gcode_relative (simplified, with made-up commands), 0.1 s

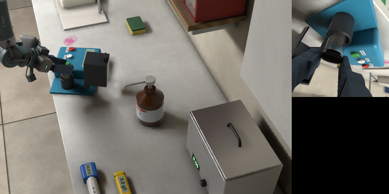R 540 233 109, 70 32 -64, -42 91 -1, 36. Camera 487 -1032 1175, 20 67 -71, 96 -29 -1

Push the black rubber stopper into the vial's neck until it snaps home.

G91 G1 X0.9 Y0.3 Z-1.3 A-0.2 B0.2 C0.0 S30.8
